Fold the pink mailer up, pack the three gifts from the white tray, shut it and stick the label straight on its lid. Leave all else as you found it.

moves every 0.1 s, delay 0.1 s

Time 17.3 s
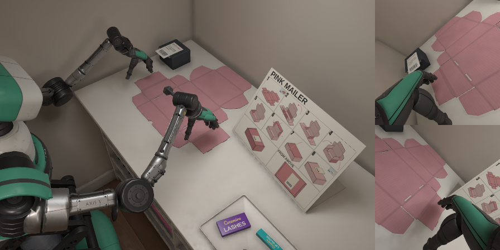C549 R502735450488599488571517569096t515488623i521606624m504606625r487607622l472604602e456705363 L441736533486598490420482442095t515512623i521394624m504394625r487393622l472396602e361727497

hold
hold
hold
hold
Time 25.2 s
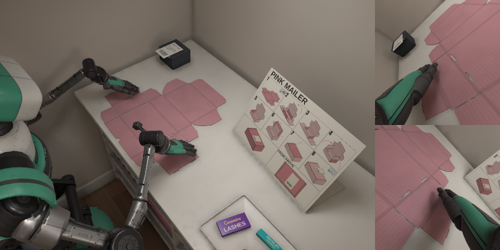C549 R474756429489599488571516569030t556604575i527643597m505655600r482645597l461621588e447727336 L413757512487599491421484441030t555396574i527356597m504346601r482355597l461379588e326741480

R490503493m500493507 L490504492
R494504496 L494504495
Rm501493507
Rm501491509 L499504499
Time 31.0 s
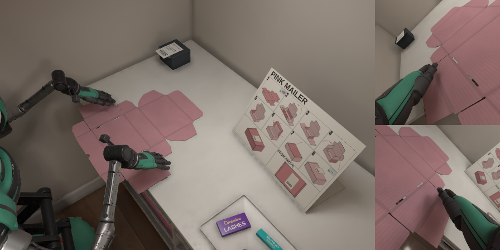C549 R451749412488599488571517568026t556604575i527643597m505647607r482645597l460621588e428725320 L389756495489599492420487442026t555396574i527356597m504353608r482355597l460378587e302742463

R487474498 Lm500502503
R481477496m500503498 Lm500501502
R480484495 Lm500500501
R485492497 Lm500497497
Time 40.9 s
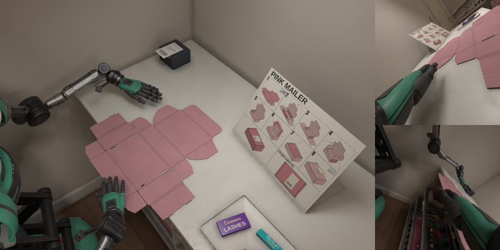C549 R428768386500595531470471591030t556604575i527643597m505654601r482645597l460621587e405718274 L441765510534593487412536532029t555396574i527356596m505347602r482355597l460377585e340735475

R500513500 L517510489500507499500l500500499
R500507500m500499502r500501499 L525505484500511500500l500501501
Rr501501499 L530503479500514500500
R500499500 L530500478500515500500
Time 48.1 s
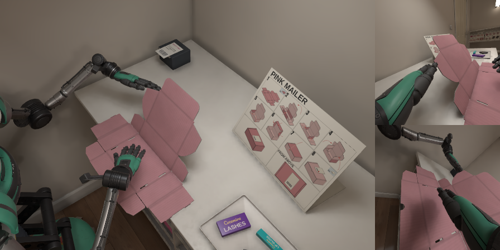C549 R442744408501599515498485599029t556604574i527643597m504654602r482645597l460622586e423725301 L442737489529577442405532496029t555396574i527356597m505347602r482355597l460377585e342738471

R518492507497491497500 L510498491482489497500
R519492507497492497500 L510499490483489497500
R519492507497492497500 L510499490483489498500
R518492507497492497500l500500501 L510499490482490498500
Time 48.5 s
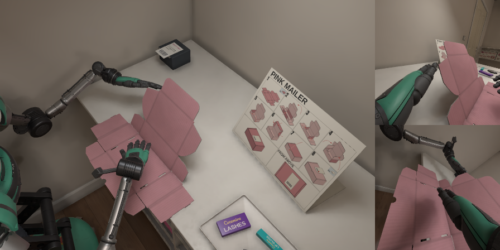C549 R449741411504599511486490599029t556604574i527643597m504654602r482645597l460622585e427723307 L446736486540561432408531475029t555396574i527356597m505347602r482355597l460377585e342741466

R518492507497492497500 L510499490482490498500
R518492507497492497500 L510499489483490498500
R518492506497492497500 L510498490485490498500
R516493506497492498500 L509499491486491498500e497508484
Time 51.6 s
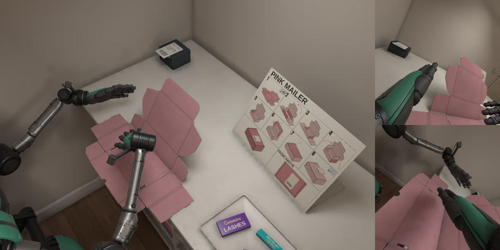C549 R447736421508600506445500583029t556604574i527643597m504654602r482645597l460622586e443716322 L425734479576528441436517425029t555396574i527356597m505347602r482355597l460377585e320749427

hold
hold
hold
Lt504502501i500501501
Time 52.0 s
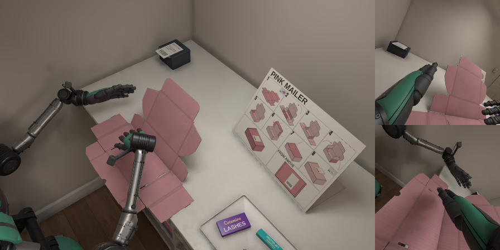C549 R447736420508600506445500583029t556604574i527643597m504654602r482645597l460622585e443716322 L425734478576528441436517425029t555396574i527356597m505347602r482355597l460377585e320748427

Lt524521509i498504503m499503502r500501501
Lt530553526i496508507m499509505r502503502l502499500
Lt510586538i495511508m499514505r504509506l505499499
Lt466603533i496509506m500518503r504509505l508498498
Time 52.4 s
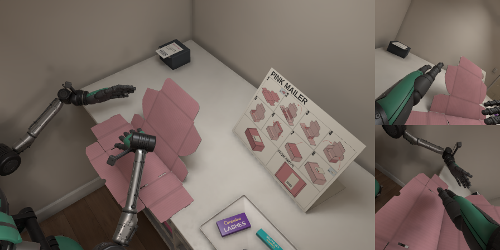C549 R447736420508600506445500583029t556604574i527643597m504654602r482645597l460622585e443716322 L425734478576528441436517425043t576414583i525361600m504350605r483356599l460377585e320748427

Lt432593510r503510504l507498498
Lt443559494i499502501l505499499
Lt469527490m500502500
Lt490510493m500501500
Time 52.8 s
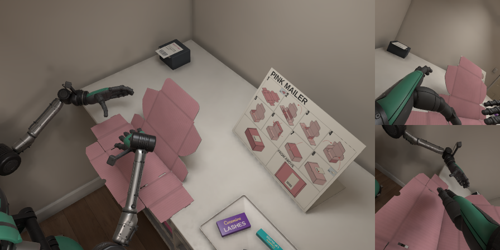C549 R447736420508600506445500583029t556604574i527643597m504654602r482645597l460622585e443716322 L425734478576528441436518425095t526526613i521369606m504368608r487369604l468375583e320748427

Lt496503496
Rm500500499 Lt496501497
Rt511493502i499499501m500499500 Lt499501499
Rt529467515i497495505m500496502r501500500l501500500
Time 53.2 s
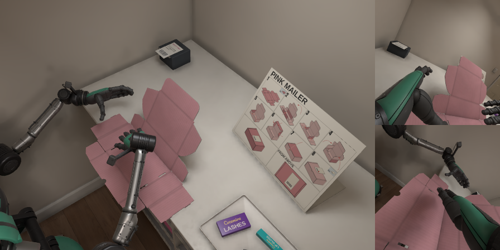C549 R447736420508600506445500583029t556604574i527643597m504653602r482645597l460622585e443716322 L425734478576528441436517425095t515536607i521370607m504369608r487369604l469375584e320748427

Rt525433532i495490508m500487506r503494504l503501500
Rt494404539i495489508m500481505r504492505l506501500 Lt500500499
Rt448396524i497492505m500482502r504487506l508502499
Rt435420502
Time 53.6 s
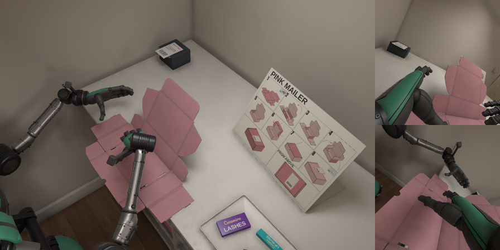C549 R447736420508599506445500583077t582544605i522634605m504640608r485640602l463624584e443716322 L425734478576528441436517425095t515537607i521370607m504369608r487369604l469375584e320748427

Rt454457492r501495501
Rt478481490
hold
Rt496498497i500499501r500499501l501500500 Lm500501500r500501501l500500501
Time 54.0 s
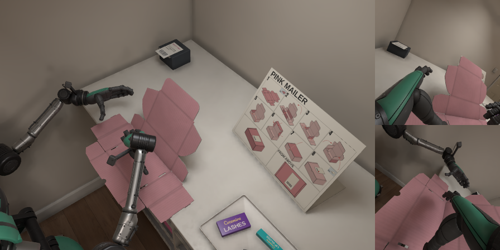C549 R448736420508600506445500583096t518465609i521630607m504630608r487631604l469625584e443716322 L425734478576528441436517425095t515536606i521370607m504369608r487369604l469375584e320748427

Ri500498501m500499501 L501500501t500497503i500502502m500502501
R501500500t498502501i500497502m500498502r500497502l501499502 L502500502t500498502m500502502r500502501l500501501
R502501501i500499501m500500501r500496504l501497504 L505501504i500501501m500501500r500503503l501502503
R502502501t500505503i500497502m500499501r500494505l501496505 L507502505t500495504i500504502m500502501r500506505l501503504
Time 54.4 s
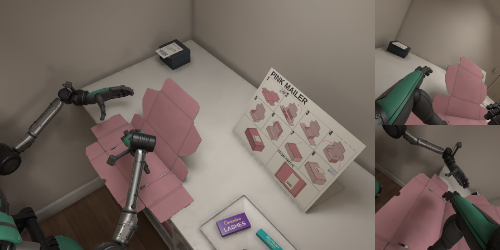C549 R448736420508600506445500583096t515465607i521628608m504629608r487630605l469624584e443716322 L426734479576528441436517426095t515535608i521371608m504371609r487370605l470377586e320748428

R502503501t500503503i500497503m500497503r500497503l501497503 L508503506t500497503i500505504m500504504r500503503l501503503
R502503501t500505505i500493506m500493506r500494504l501495505 L509503507t500497503r500505504l501504504
R503502501t500507507i500493506m500492507r500497502l501498502 L509503507t500498502i500503503m500504504r500505504l501503503
R503502501t500503502i500498501m500499500r500496503l500499501 L509503508t500495504i500504504m500505504l500503503
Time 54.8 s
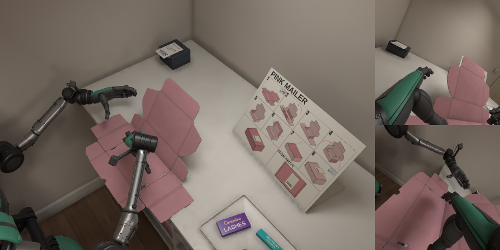C549 R449737421508600506445500583096t515469611i521625611m504626612r487625610l471618591e443716322 L429735481576528441435517426095t515531611i521375611m504374613r487375610l472382592e323747430

R503502501t500497498i500498501m500499501r500499501l500498502 L509503508t500492506i500505504m500506504r500505504l500503503
R502503501t500501500i500494504m500495504r500494505l500494505 L509503508t500490506i501507505m500507505r500505504l500504504
R502503501t500507504i500489507m500489508r500490507l500495504 L509503507t500492505i501507505r500505503l500504503
R503503501t500510506i500489507m500488508r500488507l500495504 L508503507t500494504i500506504m500505504r500506504l500505504
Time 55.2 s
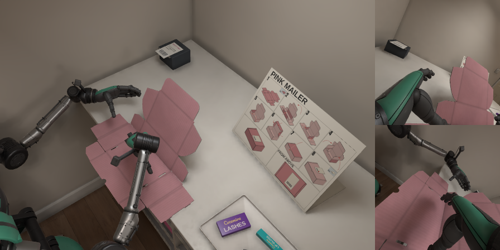C549 R450738421508600506445500583096t515471613i521620615m504622615r487621613l472614595e443716323 L433737484575528441435517426095t515524617i521381616m504381617r487382615l472387596e327745432

R503502501t500509506i500490506m500489507r500494504l500495503 L508502507t500495503i500506503m500505503r500506503l500504503
R503502501t500507504i500496502m500494503r500494503l500493505 L509503507t500495503i500507504m500507504r500505503l500505503
R502502501t500506503i500496502m500495502r500495502l500496503 L509503507t500494503r500505503l500505503
R503503501t500507504i500495503m500494501r500494501l500495503 L509503507t500494502i500505503m500506503r500504503l500505503e505493509
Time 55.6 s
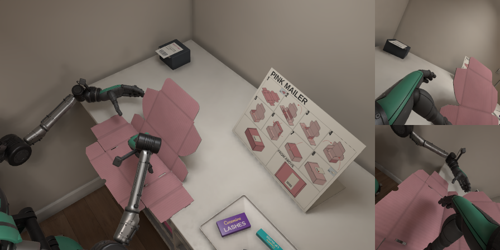C549 R451739422508600506445500583096t515482620i521608623m504608624r487610620l472607600e443716323 L437738487575528441435518426095t515517621i521389621m504387622r488389619l472393600e331743435

R503503501t500510504i500492503m500496501r500495500 L509503508t500494502i500506503m500505502r500505502l500502502
R503502501t500510503i500491502m500495501r500495500l500495503 L508503508m500506501r500506501l500503502
R502502501t500511502i500493501m500495500r500495500l500495503 L509503507i500504502m500504501r500506500l500501501
R502503501t500504500i500496500m500493500r500494500 L509503507t500497501i500505501m500505501r500505500l500503502
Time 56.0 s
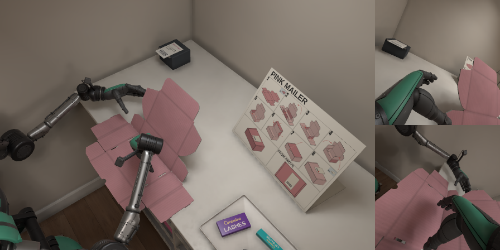C549 R452741422508600506445500583094t515492624i521600626m504603625r488603621l472602604e442716324 L440739490575528441435518426095t515510624i521395625m504394625r488395622l472397603e334739438

R502506501t500503500i500496500m500496500r500494500 L509503508t500493500i500505500m500506500r500505500l500505503
R502510501t500502500m500495500r500494500l501496502 L509503508t500494500i500504500m500507500r500505500l501507503
R501517501t500504500i500497500m500495500 L509503508i500505499r500505500l501503502
R501523500t500499500i500501500m499500500 L509503507t500496500i500503498m500505500r500505500l500502501
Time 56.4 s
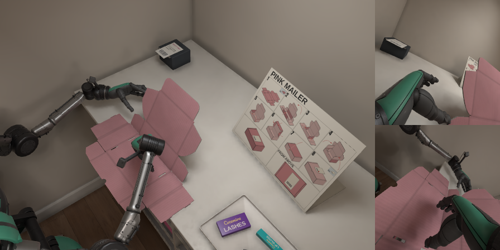C549 R453744423508599506445500583081t515499625i521594626m504596626r488594621l472596607e442717324 L445741493575528440435518426083t515503624i521405627m504402625r488402622l472404606e339735441

R500525499t500507501i500496500m500499500 L511502503t500494500m500505500r500505500
R500521500t500501500i500499500m500499500 L512502497499500501500t500494500i500498499m500505500r500505500l500504502
R500517500t500507500i500497500m500497499 L511502487499501501500t500498500i500499500m500501500r500504500l500504502
R500512500t501514500i500494501m500495500 L507501479499502501500t500493500i500505500m500502500e496508493
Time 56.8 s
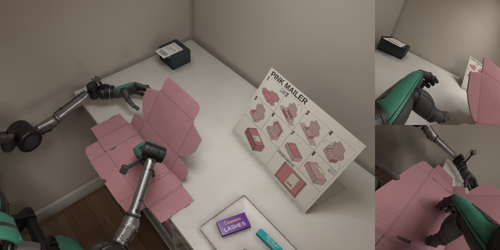C549 R453753423508600506445500583075t515503625i521591626m504594625r488593621l473594607e440720323 L449742494575528440435517426074t515498624i521408625m504408625r488408622l472405607e342732442

R500513499t501522499i500490500m500493499 L498502473499505501500t500499500i500501500l500501500e485513495
R500514500t500498499i500502499m500501500 L489502472499508502500t500497500m500501500
Rt501496499 L484503471498512503500t500503500i500501500m500502500l500499500
R501514499499501500500i500503500 L485503469497514504500i500502500
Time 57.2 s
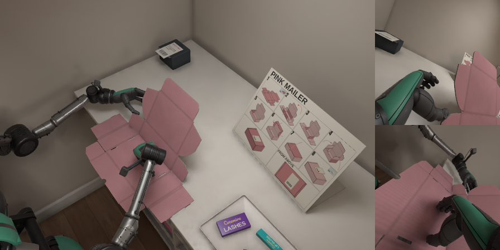C549 R453753423508599507445499583069t514505625i521590625m504588625r488593621l473594607e440720323 L448742484571529435430515430068t516492624i521409626m504409625r488410622l473410609e337736440

Rt502496500 L491503467496516504500t499505500
Rt502496500i501506500 L497502467496518504500t500502500i500501500m500502500r500502500l500501500
R502514499498500500500i501506500 L502503470497517504500t500498500m500501500l500501500
Rt503495500 L505502475497514503500t501492500i500503500m500502500r500505500l500504501
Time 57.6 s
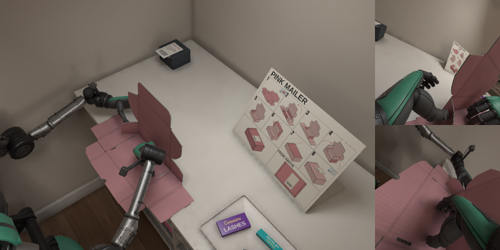C549 R453753423508599508445498584073t514503624i521589625m504593625r488593621l473594607e440721323 L442743470553529421416508447068t515495625i521411626m504411625r488410622l472409609e334738439

Rt503494500i500507500 L506501482498510502500t501485499i500506500m500503500
R501514498i500508500 L505501487499506502500t501483499i500509500m500505500r500505500l500504500
L503502491t501481497i500511499m500508499r500505500l500505500
Rt503494499i500509499 L502502493t501485497i500511499m500509499r500507500l500507500
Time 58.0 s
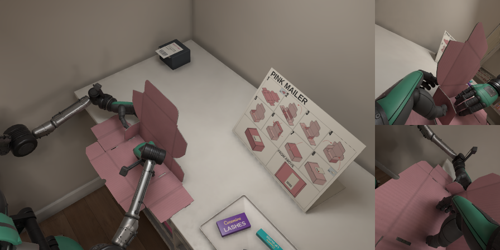C549 R453753423508599508445498584075t515501625i521590626m504593625r488593621l473594607e440720323 L443743460539529412408504460047t516479624i521418626m504415625r488416622l473414609e337736440

L501501493500501500500t501487497i500511499m500508499r500507500l500507500
L501500493t500493499
L503501492t500492499i500510499m500507500r500504500l500504500
Rt502497500 L505502492i500509499m500507500r500507500l500507500
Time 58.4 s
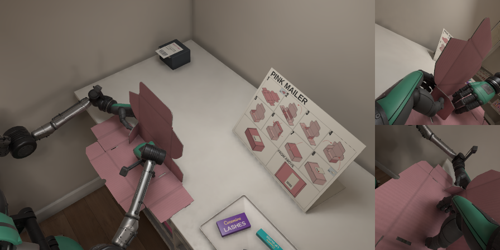C549 R453753423508599508445498583079t515499624i521593625m504593625r488593621l473594607e440720323 L442743458538529412408504461026t516467622i521426625m504424624r488423622l472422609e336738438

Rt502498500 L507501492t501492498i500509499m500507500r500508500l500507500
L509501493t501491497i500509498m500506499r500508500l500507500
L510500494t502490497i500509498m500505499r500506500l500505500
Rt502499500 L510500496500499500500t501491497i500509498m500505499r500504500l500504500e501499501
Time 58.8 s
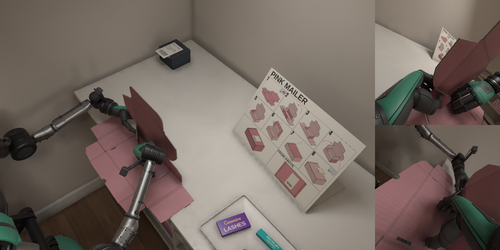C549 R453753423508599508445498584078t515500624i521594625m504593625r488593621l473594607e440720323 L445744455538529412408504461011t516460620i521434624m505433624r488432622l472430609e338738437

Rt502499501i501504500 L509501498500498500500t501494499r500503500l500504500e499499502
L508501499500498500500t501495499i500506499m500503500r500503500
L508501499t501494498i500506499m500503500l500503500
L507501498500499500500t501492497i500506499r500503500e500499501
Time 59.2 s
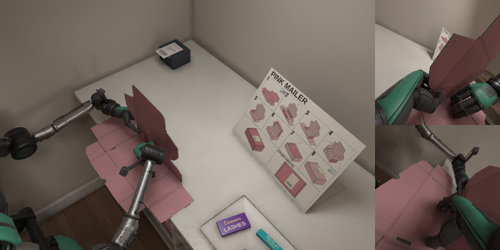C549 R453753423508599508445498584078t515500625i521593626m504593625r488593621l473594607e440720323 L447743454540529413409504459005t516458620i521437623m505437623r488436622l472434609e338738438

Rt501508500i500498500m500498500 L506501498t501491497i500507499m500503500l500502500e499500502
Rt501517500i500493500m500495500 Lr500502500l500502500
Rt501525499i500488500m500493500 Li500508498r500502500
Rt501523500i500489501m500496500 L504501497t500490497i500509498m500502500l500502500
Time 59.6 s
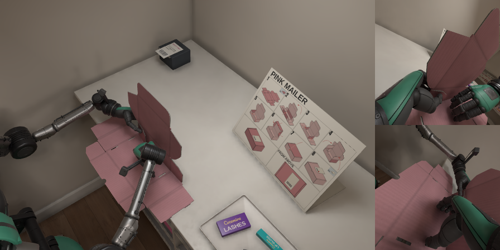C549 R453753423508599508445498584077t515500624i520593625m504591625r488593621l473594607e440721323 L448743454541529414409504458004t516458621i521438624m505439624r488439622l472436609e337738438

Rt501516500i500491501m500499500 Lr500502500
Rt502508500i501493500m500503500 Lm500503499
Rt502503500i501495500 Lt501488496i500510498m500504499r500502500l501502500
Rt502501500i501497500m500503500
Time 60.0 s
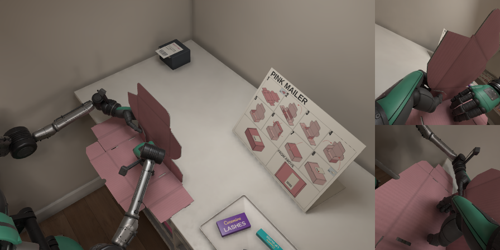C549 R453753423509599507445499584068t513507625i520592625m504587625r488593621l473594607e440720323 L448743454542529414409504458003t516458621i521438625m505440624r488441622l472438609e337737438

Rt502499501i501498501
Rt502498500m500502500 Li499510497m500504499r500502500l500502500
L503501496t500491497i499508498m500503499r500501500l500501500
Rt501498500i501500500 L501502496500501500500t500497499i500503499m500501499
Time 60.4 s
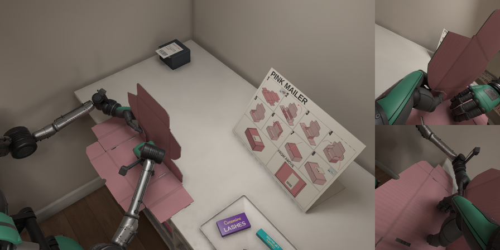C549 R453753423509599507445499584070t514506625i520591625m504590625r488593621l473594607e440720323 L448743454542529414409504458003t517458622i521438625m504440624r488442622l473440609e337737438

Rt501497500m500501500 L499502497500502500500t501500500i501500500m500499500r500499500l500499500
L498502497500503500500t500501500i501499500m500499500r500498500l500498500
L498502499t500499500r500499500
L498502501499502501500t500500499i500499500r500499500l500498500
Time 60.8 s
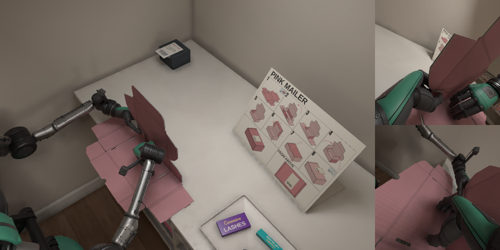C549 R453753423509599507445499584071t514506624i520592625m504592625r488593621l473594607e440720323 L447743454540529413409504460006t517460622i522437625m504439624r488441622l473440609e337738439

L497501503t500501500i500499500m500499500r500499500l500498500
L497501504500501501500t500511501i499493500m500493500r501494499l500491500
L497501506t499509501i499497500m500497500r500494499l500495500
L497501508t499515501i499492500m500492500r500492498l500491500
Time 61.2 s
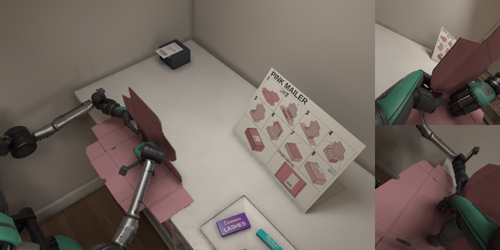C549 R453753423509599507445499584071t513506624i520592625m504592625r488593621l473594607e440720323 L446743454538528412408504462012t516463623i522434626m504435625r488437622l472436609e337737439

L496501510t499511501i500497500m500496500r499495500l500497500
L491500516t499515500i500492499m500491500r500493500l500492500
L485499523t499512500i500488498m500490500r500490501l500489500
L478498529501500500500t500509500i500486498m500491500r500489500l500488500
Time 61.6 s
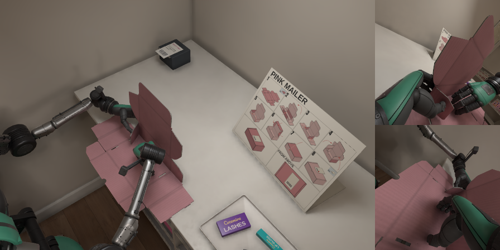C549 R453753423509599507445499584071t513506624i520592625m504592625r488593621l473594607e440720323 L443743458538529412408503462036t515479624i521426626m504428625r488429621l472429609e336736441

L474497530503500499500i500490499
L475497521508501498500i500498500
L477497510513501497500i500505501r500499500
L479498501516501497500i500506501
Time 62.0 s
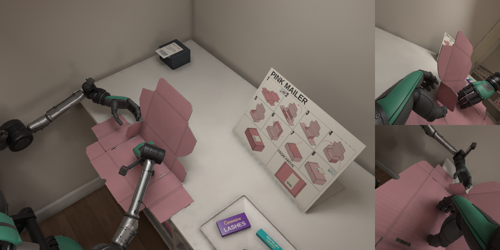C549 R453753423509599507445499584071t513506624i520592625m504592625r488593621l473594607e440720323 L432742469538534414408508462056t515487624i521413624m504419625r488419621l472417610e329735445

L480499496517501496500i500505501
L482499493518502495500
L482499493519502495500
L481499493520502496500
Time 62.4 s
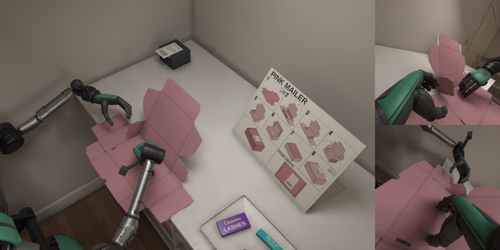C549 R453753423509599507445499584071t513506624i520592625m504592625r488593621l473594607e440720323 L424742469540550423408522466053t515488624i521419625m504419625r488419621l472417609e321739444

L481499493520502496500
L481499493519502496500
L481499493519502495500
L481499492519502495500
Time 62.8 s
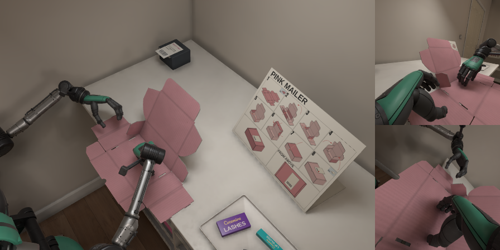C549 R453753423509599507445499584071t513506624i520592625m504592625r488593621l473594607e440720323 L415742466543569442410538478053t515488624i521419625m504419625r488419621l472417609e308742441

L481500492519502495500
L481500492519502496500
L481500493519501496500
L481500492519501496500
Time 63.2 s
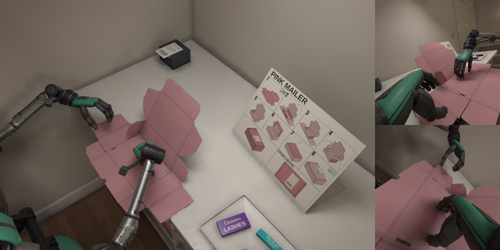C549 R453753423509599507445499584071t513506624i520592625m504592625r488593621l473594607e440720323 L406742464548579462413548491053t515488624i521419625m504419625r488419621l472417609e297743436

L482500492519502495500
L482501491518502496500
L483504488516502496500
L486510480512501496500
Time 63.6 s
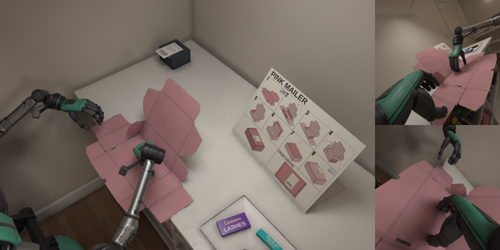C549 R453753423509599507445499584071t513506624i520592625m504592625r488593621l473594607e440720323 L399741462553583481416554505053t515488624i521419625m504419625r488419621l472417609e289744431

L491517471507501495500
L497523462503501495500
L503526455500501496500
L511523453499500496500
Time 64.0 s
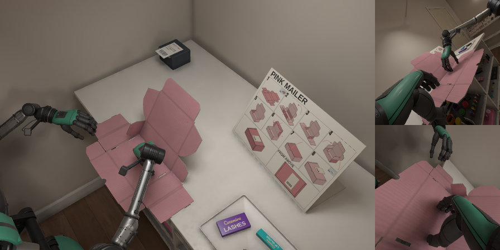C549 R453753423509599507445499584071t513506624i520592625m504592625r488593621l473594607e440720323 L394747451559581491420559513053t515488624i521419625m504419625r488419621l472417609e281746418

L520518453499500497500
L529513457499500497500
L534508462499499497500
L535499472499498497500
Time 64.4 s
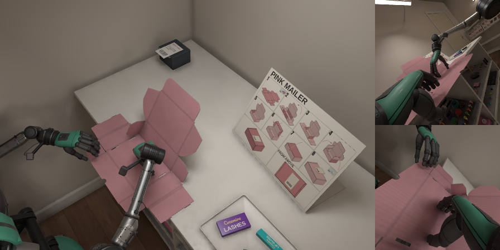C549 R453753423509599507445499584071t513506624i520592625m504592625r488593621l473594607e440720323 L401754432563577490424563512053t515488624i521419625m504419625r488419621l472417609e281748405

L533491481500497498500
L526481492500496500500e522507503
L519472500500495502500e520505512
L518468508500493504500t498495500e524505518
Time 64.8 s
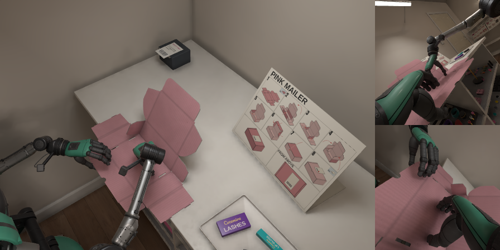C549 R453753423509599507445499584071t513506624i520592625m504592625r488593621l473594607e440721323 L414751423565576492425565509057t516492624i521419625m504419625r488419621l472417609e290752401

L522469513500491505500t498492501e531504522
L527476518500490506500t498490501e535503526
L530484522500489506500t498489501e536500528
L530493523500489506500t498487500e534498525
